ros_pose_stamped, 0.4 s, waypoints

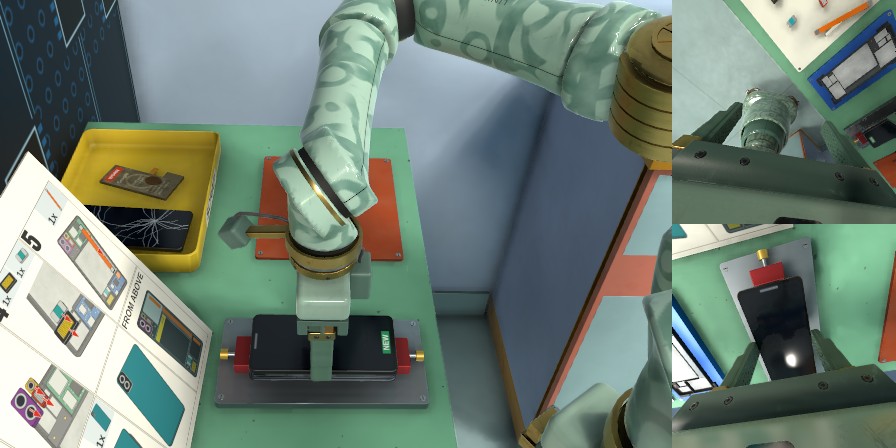R 386 -361 49, -1 0 -100, -58 -82 0, 73. L 410 -36 179, 0 0 -100, 0 -100 0, 110. Base. Camera 648 -7 612, -45 -58 -67, -81 58 4
right_pose: {position: {x: 0.3857, y: -0.3608, z: 0.0490}, orientation: {x: 0.953, y: -0.302, z: -0.004, w: 0.001}}
right_gripper: {position: 0.0730}
left_pose: {position: {x: 0.4102, y: -0.0364, z: 0.1794}, orientation: {x: -1.000, y: -0.001, z: 0.001, w: 0.000}}
left_gripper: {position: 0.1100}
base: {forward: 0.0000, left: 0.0000, turn_left: 0.000}

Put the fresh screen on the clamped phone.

right_pose: {position: {x: 0.3853, y: -0.3615, z: 0.0388}, orientation: {x: 0.953, y: -0.302, z: -0.005, w: 0.001}}
right_gripper: {position: 0.0615}
